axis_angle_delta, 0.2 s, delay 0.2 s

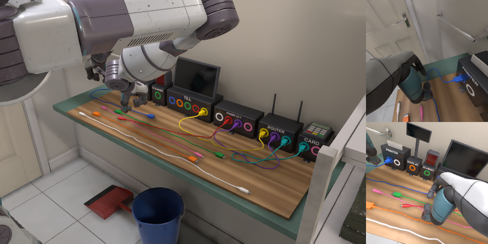R 571 82 86, 2 26 -96, 100 -3 1, 9, tips 24 38 133, 26 79 135, 9 55 93. L 630 354 110, 27 5 -96, 12 -99 -2, 13, tips 24 -35 133, 26 -82 135, 9 -54 93. Base. Camera -223 -839 730, 66 55 -51, 64 -77 0

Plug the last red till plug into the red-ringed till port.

right position: 0.1 1.0 -0.8; rotation: 0.12 0.05 0.99 2.9; gripper: 0.9; thumb: 0.0 0.0 0.0; index: 0.0 0.0 0.1; middle: 0.0 0.0 0.0
left position: 0.0 0.0 0.1; rotation: 0.23 -0.97 -0.10 0.1; gripper: 1.3; thumb: 0.0 0.1 0.0; index: 0.0 0.0 0.0; middle: 0.0 0.0 0.0
base: 0.0 0.0 0.0
